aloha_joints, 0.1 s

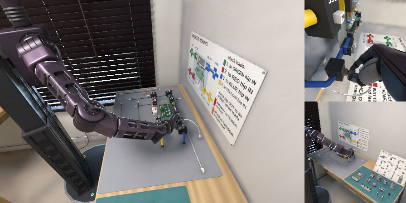R joints 16 57 -37 55 -7 30 6, 516 -465 110, 74 -32 -59, 49 85 17, 2, tips 11 29 104, 14 48 106, 5 38 52, -8 36 47, -18 35 43. Torso joints 753. Base. Camera 150 -823 646, 40 70 -60, 84 -54 -8
[0.272, 1.003, -0.645, 0.957, -0.119, 0.515, 0.102, 0.02, 0.011, 0.029, 0.104, 0.014, 0.048, 0.106, 0.005, 0.038, 0.052, -0.008, 0.036, 0.047, -0.018, 0.035, 0.043, 0.753, 0.000, 0.000, 0.000]

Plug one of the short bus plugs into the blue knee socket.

[0.279, 0.997, -0.650, 0.945, -0.123, 0.520, 0.104, 0.00, 0.017, 0.050, 0.096, 0.017, 0.026, 0.095, 0.005, 0.038, 0.052, -0.009, 0.035, 0.047, -0.018, 0.036, 0.043, 0.753, 0.000, 0.000, 0.000]
